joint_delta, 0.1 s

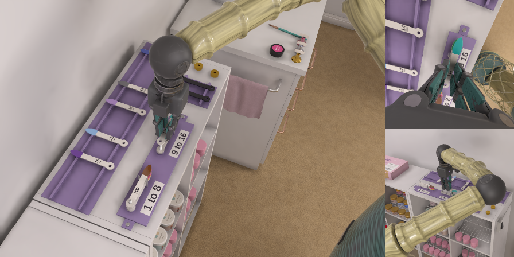R joints 111 25 77 105 108 82 -32, 670 45 69, 0 0 -100, -95 -32 1, 13. Torso joints 558. Camera 289 515 862, 33 -51 -79, -77 -63 9

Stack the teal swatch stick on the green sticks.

R498500498501497497500487
